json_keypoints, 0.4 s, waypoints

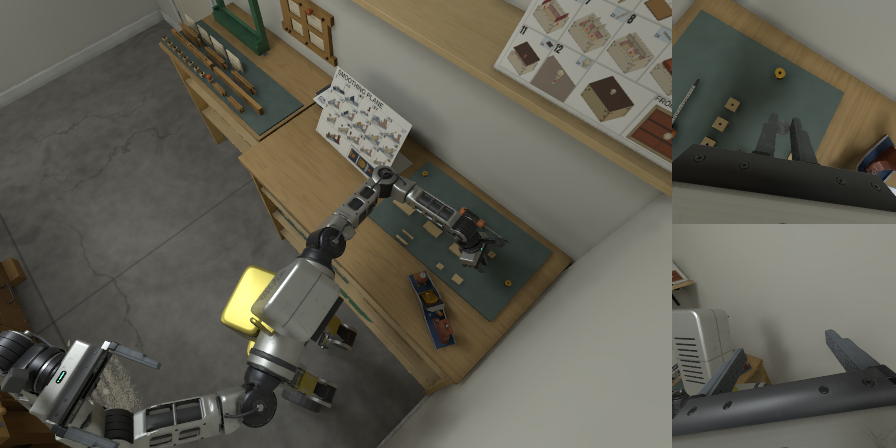R -39 -273 683, 97 6 -24, 8 -99 7, 110. L 510 417 100, 50 -6 -86, -14 -99 -1, 19. Base. Camera 314 -164 1321, -23 41 -88, 93 37 -7
{"right": {"points": [-154.9, -279.6, 712.0, -43.6, -208.2, 678.2, -33.8, -337.5, 687.3]}, "left": {"points": [450.3, 424.3, 204.1, 507.8, 398.1, 100.2, 513.1, 436.6, 100.7]}, "base": [0.0, 0.0, 0.000]}

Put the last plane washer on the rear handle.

{"right": {"points": [-155.0, -279.6, 712.0, -43.7, -208.2, 678.2, -33.9, -337.5, 687.4]}, "left": {"points": [413.6, 319.3, 238.1, 456.1, 262.6, 139.7, 477.3, 291.0, 138.9]}, "base": [0.1, -0.1, -0.001]}
